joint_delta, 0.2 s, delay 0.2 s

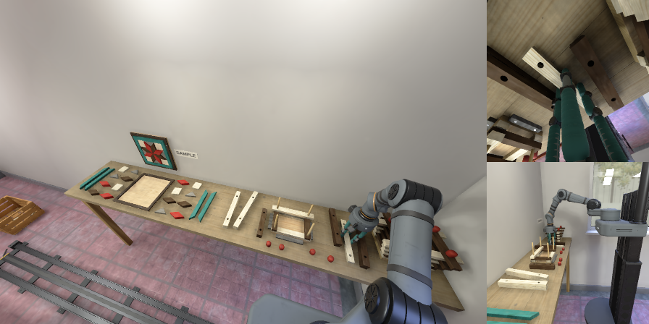R joints 46 -30 64 86 -9 35 -25, 570 -230 17, 0 0 -100, -2 -100 0, 40. Torso joints 874. Base. Camera 21 192 869, 74 21 -64, 27 -96 0

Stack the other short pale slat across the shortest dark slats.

R500495415545487544512491 B500500500
